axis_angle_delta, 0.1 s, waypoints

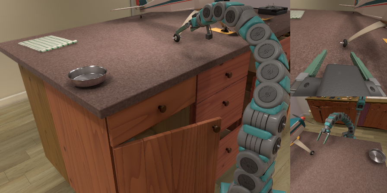R 359 -563 1008, 59 -65 -48, -74 -67 0, 80. Camera 226 734 1308, 24 -86 -46, -97 -24 -5

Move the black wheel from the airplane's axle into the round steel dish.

position: 0.5 -2.2 -0.7; rotation: -0.76 0.12 -0.64 0.5
